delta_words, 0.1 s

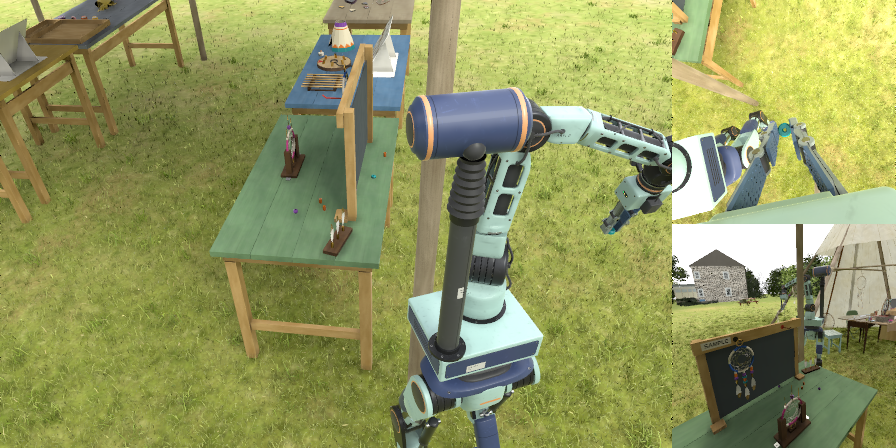R 683 883 1072, -7 94 33, 97 -1 23, 21. Base. Camera 1360, -3 62 78, 100 5 0

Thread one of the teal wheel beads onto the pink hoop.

R left 1 tipaway 0 close 6 B500464554
